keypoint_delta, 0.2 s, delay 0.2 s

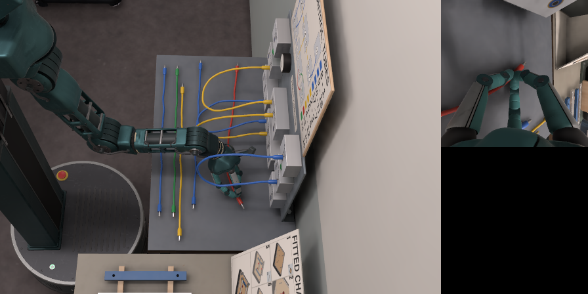R 142 1585 648, 38 73 -57, -55 -32 -77, 0, tips 0 -10 153, 5 3 152, -8 5 154. Base. Camera 2428, 5 89 45, 100 -6 0

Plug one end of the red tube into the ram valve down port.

R486479493551499568543505537t500520489i480489485m523487482 B500500500
